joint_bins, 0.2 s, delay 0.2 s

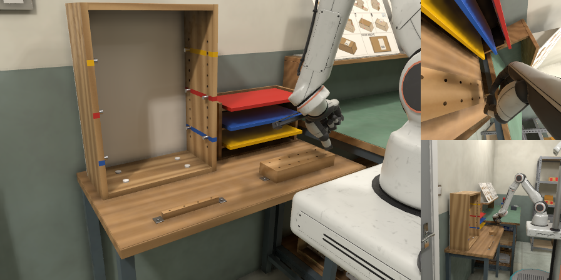R joints 17 34 127 -134 54 112, 524 -314 78, -14 -51 -85, 77 -59 23, 0, tips 24 52 154, 26 79 156, 9 62 100, -14 58 89, -30 57 80. Torso joints 515. Base. Camera -181 561 480, 80 -49 -35, -52 -85 0

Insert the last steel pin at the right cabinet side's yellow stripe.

105 125 133 132 154 101 0 128 128 128 128 128 128 128 128 128 128 128 128 128 128 128 128 128 128 128
